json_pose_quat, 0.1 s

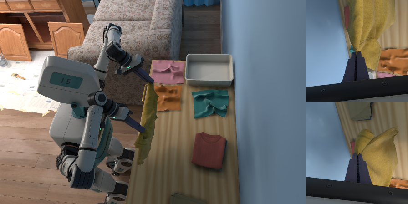R 394 -97 453, 58 0 -82, -76 37 -53, 3. L 393 191 453, 57 0 -82, -82 0 -57, 3. Base. Camera 656 -701 1493, -18 58 -79, 98 14 -11
{"right": {"position": [0.394, -0.097, 0.453], "rotation": [0.249, -0.533, 0.790, -0.171], "gripper": 0.003}, "left": {"position": [0.393, 0.191, 0.453], "rotation": [0.213, -0.675, 0.674, -0.210], "gripper": 0.003}, "base": [0.000, 0.000, 0.000]}

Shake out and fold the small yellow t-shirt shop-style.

{"right": {"position": [0.384, -0.097, 0.468], "rotation": [0.250, -0.534, 0.790, -0.169], "gripper": 0.000}, "left": {"position": [0.384, 0.191, 0.467], "rotation": [0.213, -0.674, 0.674, -0.214], "gripper": 0.000}}
